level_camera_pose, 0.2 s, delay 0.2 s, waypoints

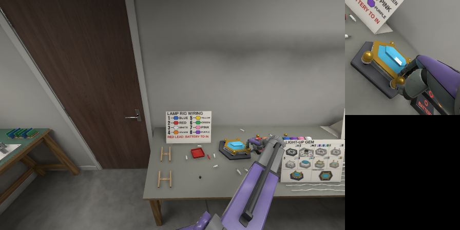R 610 748 596, 0 100 0, -20 0 98, 19, tips 15 30 121, 23 63 123, 6 64 123, -8 29 64, -17 31 56. Base. Camera 1703, 0 57 82, 100 0 0
R652687399500600500480500598019t500500500i500500500m500500500r500500500l500500500 B500500500

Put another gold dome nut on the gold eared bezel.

R653690399500600500481500598003t501508497i499496499m500496499r500500499l501500501
